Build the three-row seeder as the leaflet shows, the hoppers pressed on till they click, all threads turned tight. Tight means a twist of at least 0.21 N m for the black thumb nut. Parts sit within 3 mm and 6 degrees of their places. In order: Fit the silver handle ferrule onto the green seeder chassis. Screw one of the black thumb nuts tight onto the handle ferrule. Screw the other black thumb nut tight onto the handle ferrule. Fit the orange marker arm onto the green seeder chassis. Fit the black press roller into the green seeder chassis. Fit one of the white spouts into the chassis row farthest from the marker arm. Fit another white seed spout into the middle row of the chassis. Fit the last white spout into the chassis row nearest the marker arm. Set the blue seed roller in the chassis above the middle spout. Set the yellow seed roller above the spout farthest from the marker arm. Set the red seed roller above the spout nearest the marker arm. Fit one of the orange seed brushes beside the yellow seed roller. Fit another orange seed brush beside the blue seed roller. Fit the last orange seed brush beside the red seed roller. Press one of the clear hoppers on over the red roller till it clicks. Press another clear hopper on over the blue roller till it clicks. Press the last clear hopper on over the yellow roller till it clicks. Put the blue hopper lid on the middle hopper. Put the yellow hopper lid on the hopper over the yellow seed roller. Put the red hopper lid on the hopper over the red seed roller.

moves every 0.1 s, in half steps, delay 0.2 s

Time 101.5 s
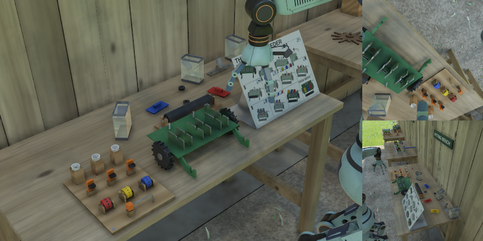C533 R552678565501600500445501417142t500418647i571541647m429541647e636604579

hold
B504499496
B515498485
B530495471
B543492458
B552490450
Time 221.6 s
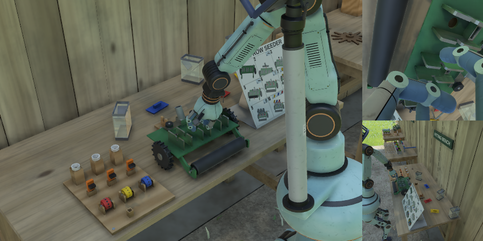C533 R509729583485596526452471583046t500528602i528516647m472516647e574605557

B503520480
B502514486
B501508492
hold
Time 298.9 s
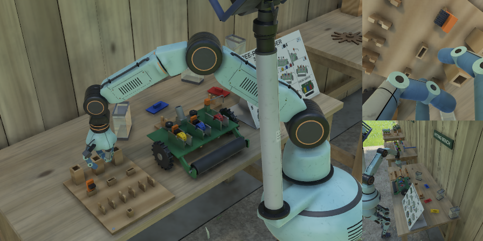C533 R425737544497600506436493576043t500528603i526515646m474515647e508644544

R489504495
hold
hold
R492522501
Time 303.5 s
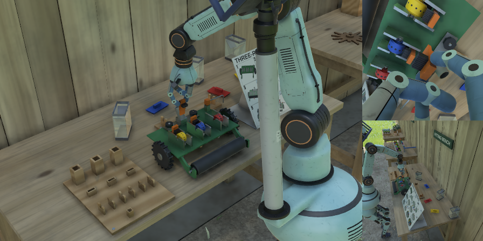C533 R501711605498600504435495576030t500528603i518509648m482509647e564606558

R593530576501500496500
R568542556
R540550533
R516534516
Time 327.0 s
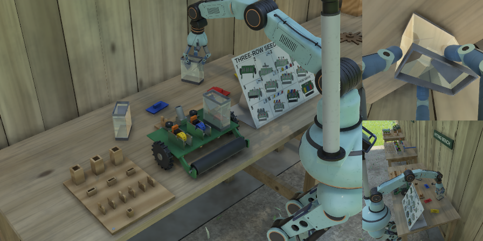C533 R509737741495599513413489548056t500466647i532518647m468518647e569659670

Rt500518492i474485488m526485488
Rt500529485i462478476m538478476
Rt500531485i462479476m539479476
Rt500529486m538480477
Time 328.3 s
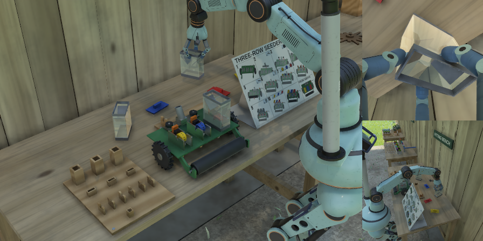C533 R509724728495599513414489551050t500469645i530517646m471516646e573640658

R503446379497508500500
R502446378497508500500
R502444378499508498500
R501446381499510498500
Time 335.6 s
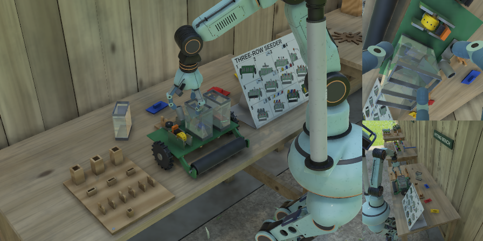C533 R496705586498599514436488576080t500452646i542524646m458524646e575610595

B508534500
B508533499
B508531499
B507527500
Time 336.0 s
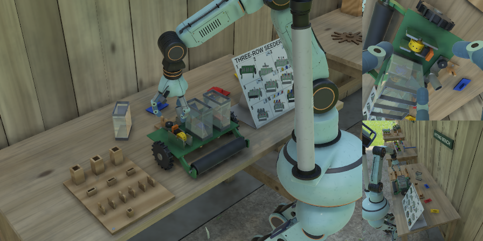C533 R484705575498599514436488576080t500452646i542524646m458524646e563610584

B505523500
B504518499
B503513499
B502508500
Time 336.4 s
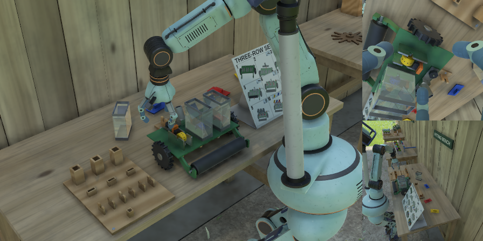C533 R476706568498599515437488576080t500452646i542524646m458524646e555610577

hold
hold
R481508536498512501500
R456520572494524502500
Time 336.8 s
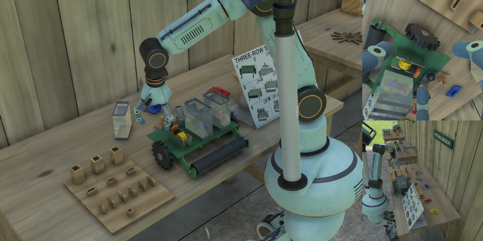C533 R474706567498599514437488576080t500452646i542524646m458524646e553610576

R438530598493530504500
R432532610493534504500
R432532613494538502500
R430532614495538504500
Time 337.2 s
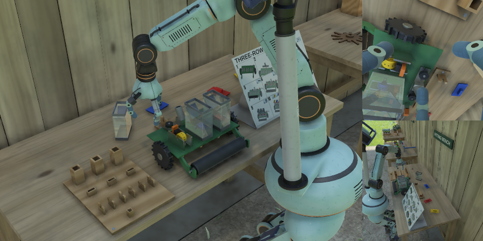C533 R462711586499600509455491589080t500452646i542524646m458524646e543615581

R429532615495538504500
R432532613494536502500
R433534614494536502500
R432532610494536502500
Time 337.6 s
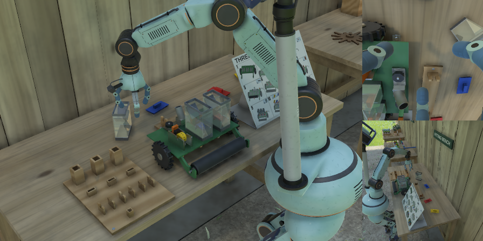C533 R447718611500600504482496598080t500452646i542524646m458524646e528629592

R444526592494530502500
R456522572496524501500
R475512539498514501500
R490504510501504502500
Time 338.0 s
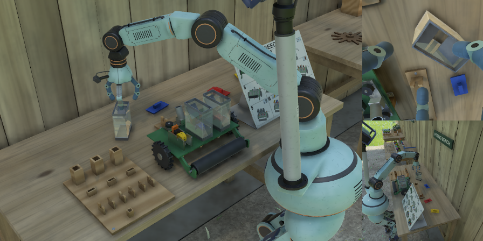C533 R435724632500600499506501600080t500452646i542524646m458524646e515648603

R500498500
hold
hold
hold
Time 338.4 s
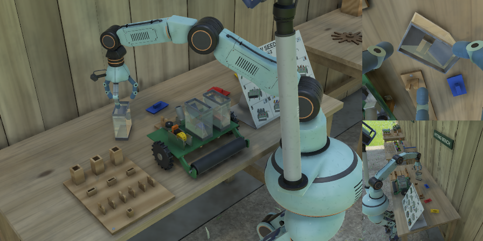C533 R434724633500600500507500600080t500452646i542524646m458524646e515650604

R500500497
hold
hold
hold
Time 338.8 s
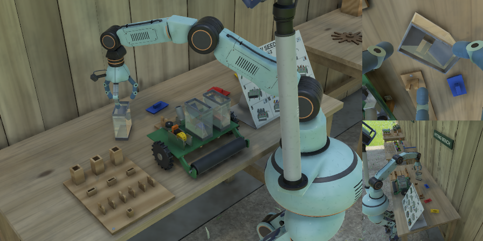C533 R434724633500600500507500600080t500452646i542524646m458524646e515650604

R496526493
R491552486
R492558491
R497548497
R502530499
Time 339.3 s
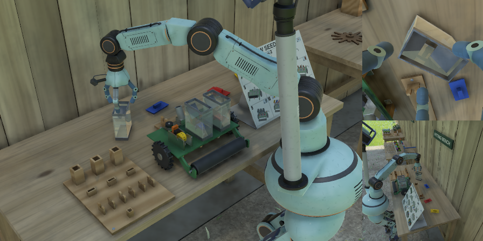C533 R433732631500600500507500600080t500452646i542524646m458524646e513653603

hold
hold
hold
Rt500506500i495497500m505497500
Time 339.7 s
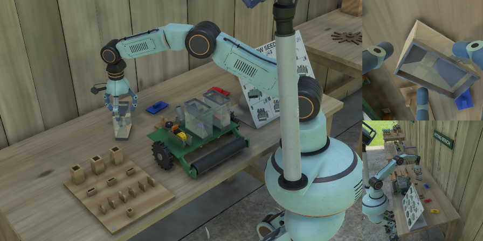C533 R433737631500600500507500600080t500452646i542524646m458524646e512654603

Rt500512500i489494500m510494500
Rt500512500m510494500
Rt500512500i490494500m510494500
Rt500512500i490494500m510495500
Rt500501500i499500500m502499500
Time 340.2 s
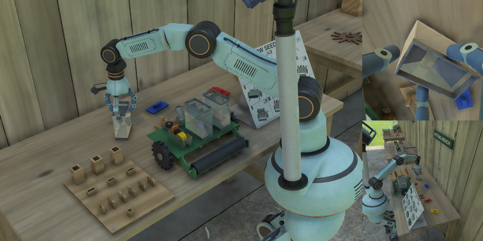C533 R433737631500600500507500600059t500464647i533519646m467519646e512654603

Rt500511496i484491495m515491495
Rt500522490i469482485m529482485
Rt500531484i461478476m538478476
Rt500530485i462479477m538479477
hold
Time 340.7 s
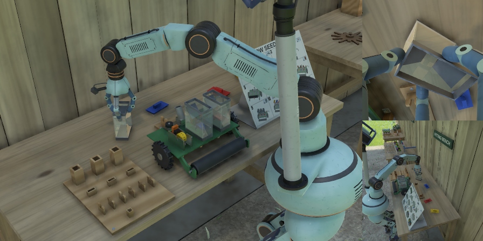C533 R433737631500600500507500600050t500469646i530517646m470516646e512654603

Rt500527487m538480478
hold
R500496500
R502474499
R508448494500498500500
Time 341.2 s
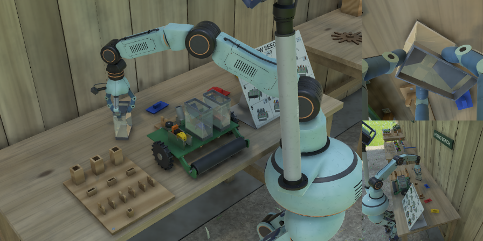C533 R433737631500600500507500600050t500470645i530517646m470516646e513654603

R535430474500486500500
R566424451500476500500
R584422439500470500500
R590424434502468499500
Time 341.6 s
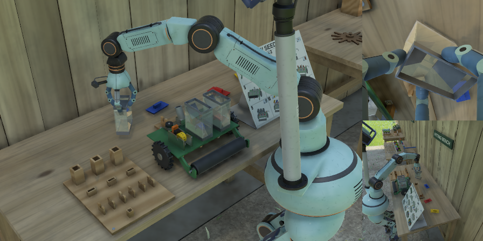C533 R440723625499600500497500600050t500470645i530517646m470516646e521639600

R594426431502466499500m538481477
R594428431502466499500
R594426431499466498500
R595430430499466498500
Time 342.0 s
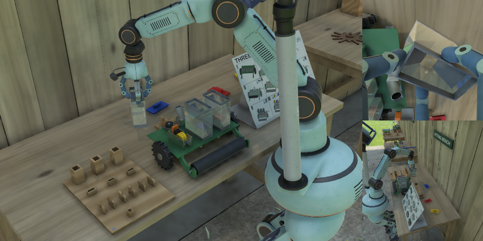C533 R458709612499600501476499597050t500470645i530517646m470517646e541618591

R598450427500464497500
R601472425500462497500i462480477
R598492427500464497500
R584510439500470497500
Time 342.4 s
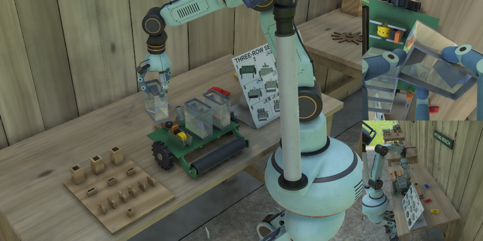C533 R482696594498600501448498585050t500470645i530517646m471517646e565606584

R554536461499480498500
R520552484
R503538497499498498500
R500512500
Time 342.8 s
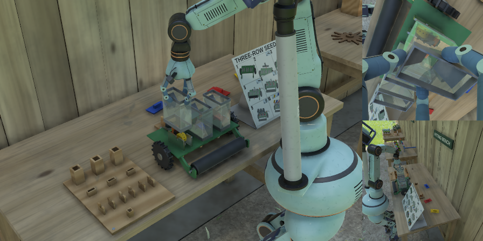C533 R495701586498600501435498576050t500470645i530517646m471517646e574604582

Rt500526488i461481477m539481477
hold
hold
R500504497
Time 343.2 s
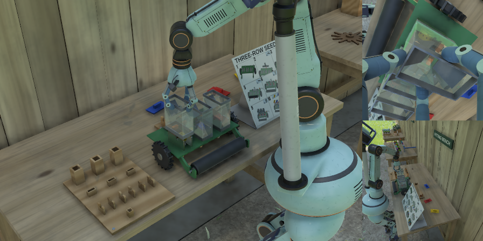C533 R495704585499600501435499576050t500470645i530517646m470517646e573604582

R503508495503502500500
R503508497
R502506499
R502512499
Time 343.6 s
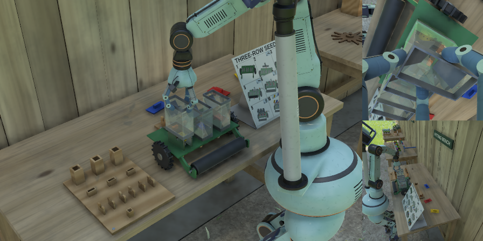C533 R495706585499600502436498577050t500470645i530517646m470517646e573604582

R500520500
R500530500
R500536500m539482477
R500538500
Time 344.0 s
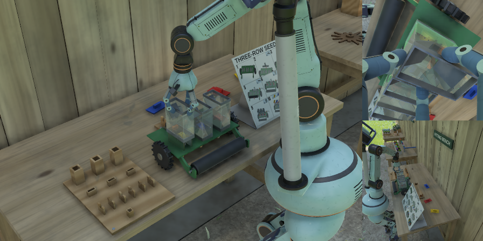C533 R495710585499600502436498577050t500470645i530517646m470517646e570604582

R501536502
R501530502
R500524500
R502526499
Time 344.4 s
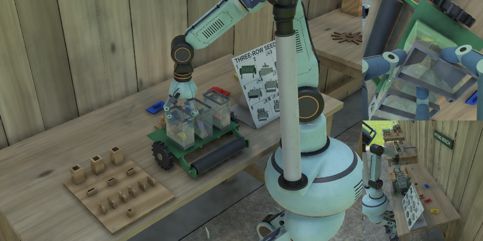C533 R495717585499600502436498577050t500470645i530517646m471517646e567605582

R500532500t500527487i463479479m536479479
R500532500
R500526500
R500510500
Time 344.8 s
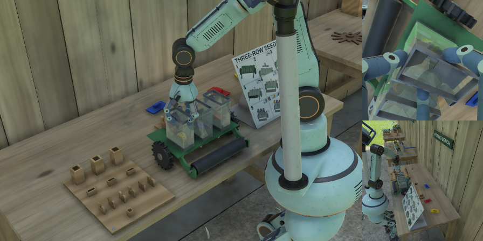C533 R495718585498600502436497577049t500472644i530518645m471518645e566605582

R500494500
R500492500
hold
hold
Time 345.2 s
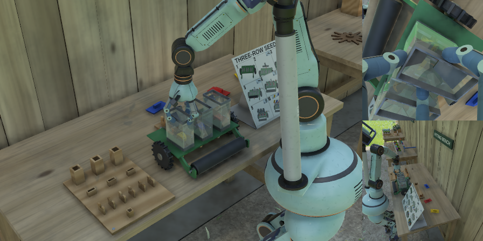C533 R495718585499600502436497576049t500471644i530518645m470517645e567605582

R502498499t500520491i471483486m529484486
R502500499t500507498i489494497m511494497
Rt500499500i501500500m499500500
Rt500497500i502501500m498501500
Rt500495500i503502500m496502500
R500496500t500485501i510505500m490505500
R500476500i510505501m490505501
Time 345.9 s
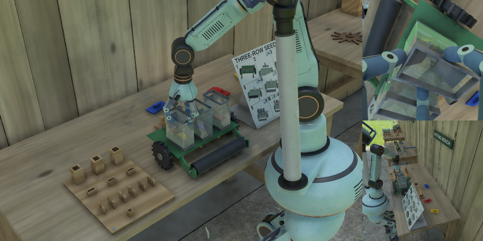C533 R495717585499600502436497577055t500468645i533520646m468519646e567605582

R499456506500502500500i506503501m494503501
R492450525498510501500t500496501
R482454551498522501500
R472474582500536500500
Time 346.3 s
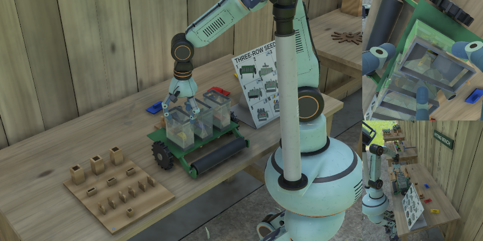C533 R495711586499600502437497578078t500455646i541524647m459523647e570604582

R464494607499546498500
R459506621499552498500
R459516621500552500500
R463538613501550502500
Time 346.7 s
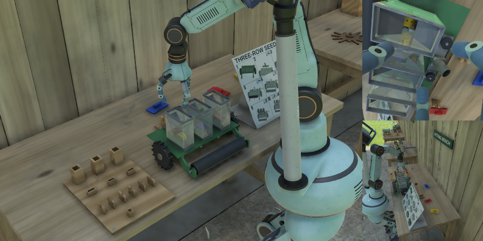C533 R488706605499600501462499592079t500453646i541524647m459523647e563607587

R465556606501546502500
R466566603501544502500
R466568603501544502500
R465568603502546499500
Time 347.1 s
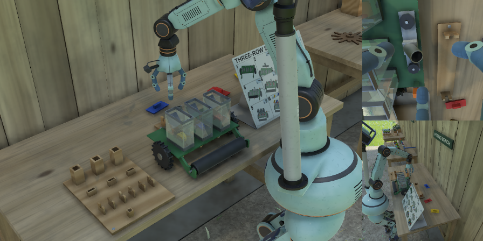C533 R480715630500600500498500600079t500453647i541524647m459523647e549615598

R467570605502546499500
R466570603501544502500
R466568603501544502500
R466568603501546502500
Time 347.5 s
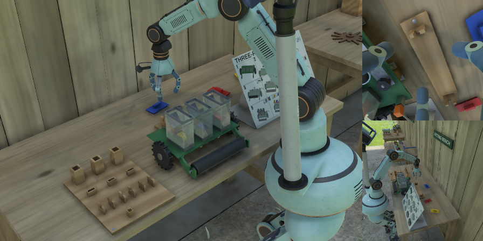C533 R473729652501600500532500595079t500453647i541524647m459523647e536630612

R466566598501544502500
R472558582501536502500
R478544562501526502500
R487524534503516500500
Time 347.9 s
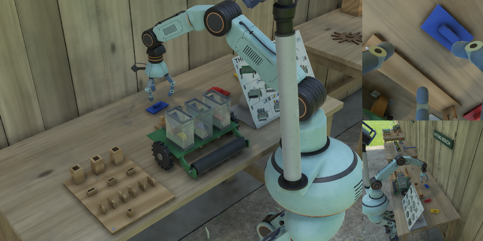C533 R466743674501600499561500579079t500453647i541524647m459523647e527650625

hold
R499500498501500502500
hold
hold
